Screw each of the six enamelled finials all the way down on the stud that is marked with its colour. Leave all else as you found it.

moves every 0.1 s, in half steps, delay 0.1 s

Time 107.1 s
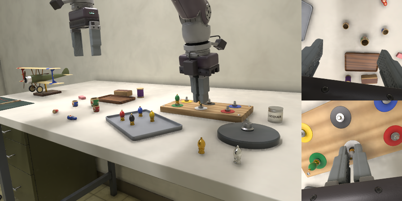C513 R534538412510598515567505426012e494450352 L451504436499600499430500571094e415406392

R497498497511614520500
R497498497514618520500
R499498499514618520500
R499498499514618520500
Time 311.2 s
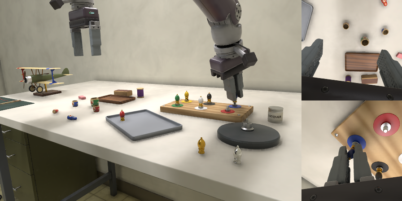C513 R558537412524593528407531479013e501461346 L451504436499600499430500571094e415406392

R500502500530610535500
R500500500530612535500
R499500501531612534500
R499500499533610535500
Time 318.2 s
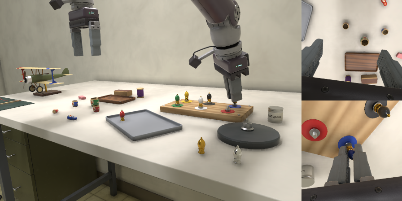C513 R558537413525593527493474596013e501462346 L451504436499600499430500571094e415405392

R499500499533612535500
R499500499533612535500
R499500499531612534500
R499502499531610534500
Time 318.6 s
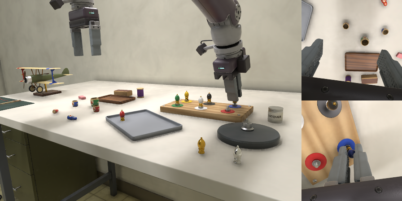C513 R558537413524593528579465550013e501462346 L451504436499600499430500571094e415406392

R499502499531610534500
R499502499531612534500
R499502499527604532500
R499502499517560520500
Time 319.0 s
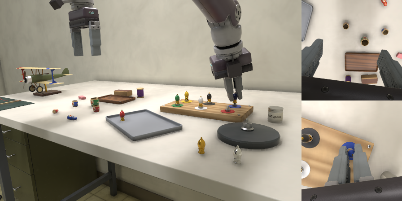C513 R558537413525593529596482477012e501461346 L451504436499600499430500571094e415406392

R499500499503508503512
R499500499487452484500
R499500499476410470500
R499496499472392466500
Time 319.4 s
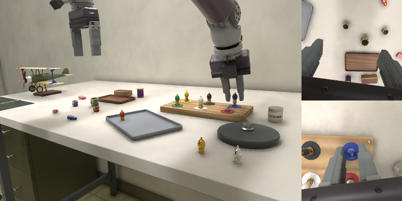C513 R558538413525593528593486466024e501462346 L451504436499600499430500571094e415406392

R497496497470388465500
R497498497470388465500
R497498497470388465500
R500498497472388466500
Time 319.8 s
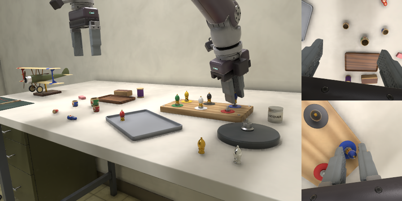C513 R558538413525593528580464548024e501461346 L451504436499600499430500571094e415406392

R500496497472390466500
R499498496470390465500
R497498497470388465500
R497498497470388465500
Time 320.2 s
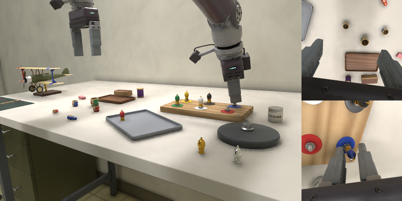C513 R558538413524593529507469595024e501462346 L451504436499600499430500571094e415406392

R497498497472390463500
R497498497472390463500
R497496497470390465500
R500496497470388465500
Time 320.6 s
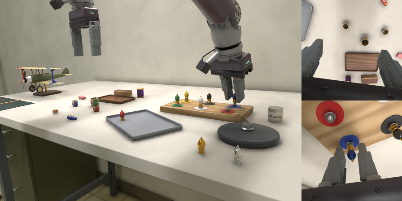C513 R558538413524593528422501562024e501461346 L451504436499600499430500571094e415406392

R500498497470388465500
R499498496470390465500e499512499 Le503500503
R497498497472390463500
R499498499472390463500
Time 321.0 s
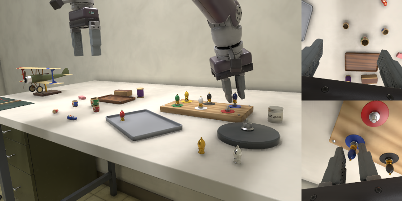C513 R558538413524593528404527492024e501462346 L451504436499600499430500571094e415406392

R497498497470388465500
R497498497470388465500
R499498499472390463500
R499496499472390463500
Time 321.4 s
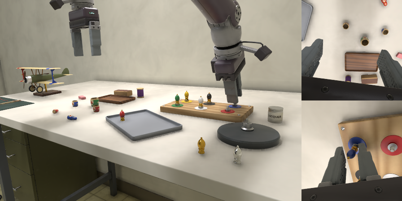C513 R558538413524593528462536415024e501462346 L451504436499600499430500571094e415405392

R497496497470390465500
R500496497470388465500
R500498497473396468500
R500498497484434479500
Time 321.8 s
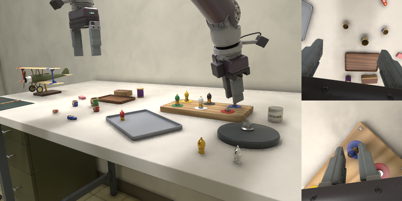C513 R558538413524593528537518409024e501462346 L451504436499600499430500571094e415405392

hold
R497498497
hold
R497498497500502500476
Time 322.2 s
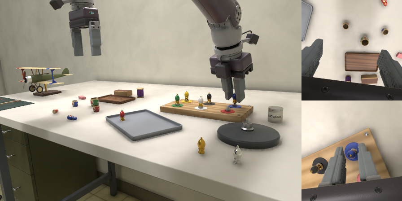C513 R558538413524593529563508422024e501461346 L451504436499600499430500571094e415405392

R497498497501504501500
R497498497504516504500
R497498497514552517500
R497496497524590530500
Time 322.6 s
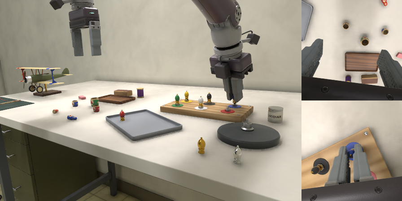C513 R558538413525593529558509419012e501461346 L451504436499600499430500571094e415405392

R497498497530608535500
R497498497531610537500
R499498499531610537500
R499500499531612537500
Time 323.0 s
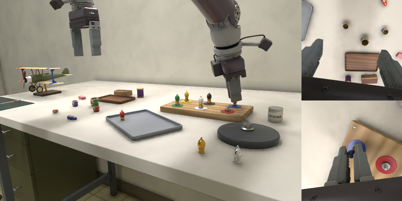C513 R558537413525593528485532406013e501461346 L451504436499600499430500571094e415405392

R499500499531612534500
R499500499531612534500
R499500499531610534500
R499502499531610534500
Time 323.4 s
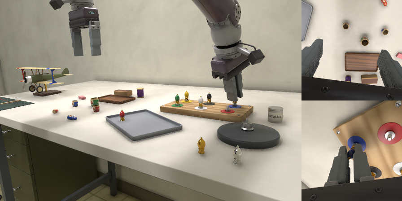C513 R558537412524593527411532469013e501461346 L451504436499600499430500571094e415405392

R499502499530612535500
R499502499531612537500e499514499 Le501500501
R499500499530610535500
R499500499530610535500
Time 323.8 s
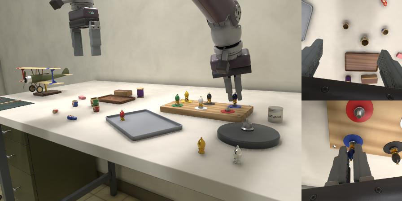C513 R558537412524593528410511542012e501462346 L451504436499600499430500571094e415405392

R499500499531612537500
R499498499533612535500
R499498499531612537500
R499498499531610537500
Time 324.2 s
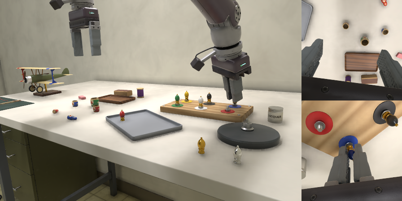C513 R558538413525593528483476596013e501462346 L451504436499600499430500571094e415405392

R499498499533610535500
R499500499533612535500
R499500499533612535500
R499500499531612534500
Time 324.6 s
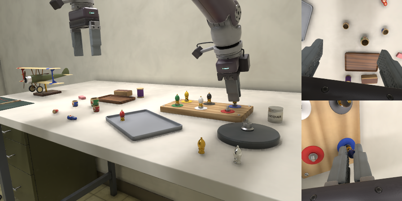C513 R558537413524593528556464575013e501462346 L451504436499600499430500571094e415405392

R499502499531610534500
R499502499531610534500
R500502497530612535500
R499502499527602532500
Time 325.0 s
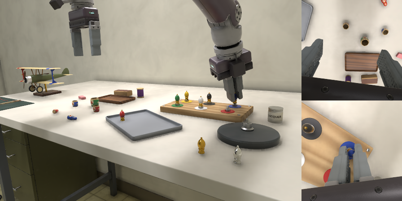C513 R558537413524593529597478488012e501461346 L451504436499600499430500571094e415405392

R499502499516560518500
R499500499501508501512
R499500499487452484500
R499498499477410472500
